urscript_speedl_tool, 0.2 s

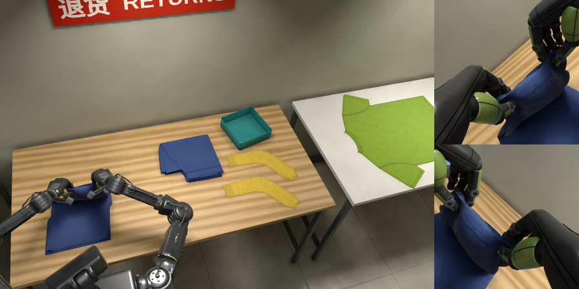R -427 1494 972, -25 96 14, -58 -26 77, 0, tips 19 44 123, 22 58 126, 4 53 124, -13 50 122, -27 51 109. L -540 1494 932, 13 96 26, -2 27 -96, 0, tips 19 -45 123, 22 -60 127, 3 -56 125, -12 -50 121, -27 -52 109. Base. Camera 1673, 6 77 64, 100 -8 0

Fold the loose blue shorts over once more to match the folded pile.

speedl(in_tool([0.000, 0.003, 0.003, 0.00, 0.00, 0.00]), a=5) # right
rq_move(255) # right
set_thumb([0.000, 0.000, 0.000]) # right
set_index([0.000, 0.000, 0.000]) # right
set_middle([0.000, 0.000, 0.000]) # right
set_ring([0.000, 0.000, 0.000]) # right
set_little([0.000, 0.000, 0.000]) # right
speedl(in_tool([-0.004, -0.001, 0.002, 0.00, 0.00, 0.00]), a=5) # left
rq_move(255) # left
set_thumb([0.006, -0.031, -0.020]) # left
set_index([-0.003, 0.020, -0.015]) # left
set_middle([0.002, 0.012, -0.006]) # left
set_ring([0.000, 0.000, 0.000]) # left
set_little([0.000, 0.000, 0.000]) # left
set_base([-0.260, 0.000, 0.00])
